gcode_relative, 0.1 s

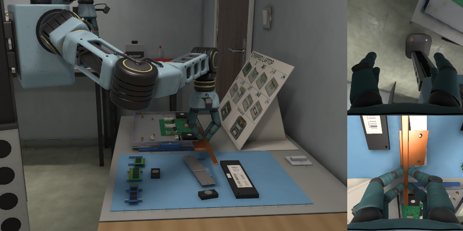R 427 -335 71, 0 -2 -100, -93 38 -1, 4, tips 19 -9 130, 19 11 131, -19 12 131, -19 -9 130. L 238 222 307, 0 0 -100, 0 -100 0, 112, tips 19 66 131, 19 -66 131, -19 -66 131, -19 66 131. Base. Camera -107 -1209 427, 43 86 -28, 90 -44 0

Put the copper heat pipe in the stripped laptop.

T1 G91 G1 X10.3 Y25.7 Z0.0 A0.0 B0.0 C0.0 S0.0
